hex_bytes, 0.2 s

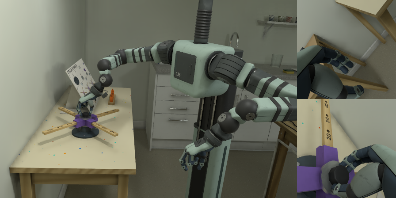R -285 516 1262, 0 100 -1, -99 0 -15, 27, tips 10 19 104, 20 58 105, 5 58 105, -9 35 48. L 190 503 810, 2 100 0, 100 -2 4, 34, tips 12 -16 104, 20 -63 106, 5 -63 105, -8 -34 56. Base. Camera 620, 2 31 95, 100 -7 0

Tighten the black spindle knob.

800800800800800800D988087F4803800800800800800800800800800800800800800800800902800800800800800800800800800800800800800800800
